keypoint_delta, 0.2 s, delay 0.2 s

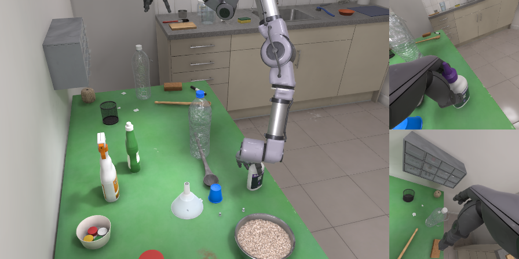R -182 381 1651, 0 100 0, -98 0 20, 96, tips 15 -12 123, 26 105 124, 5 106 125, -16 106 122, -40 102 103. L 232 797 943, 33 94 9, 25 1 -97, 37, tips 16 -22 124, 23 -76 125, 5 -72 125, -13 -68 122, -36 -85 110. Base. Camera 891, 0 55 84, 100 0 0

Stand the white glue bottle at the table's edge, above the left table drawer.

R500500500 L500502501501500495499500504t500501500i500499500m500499500r500499500l500499500 B500500500
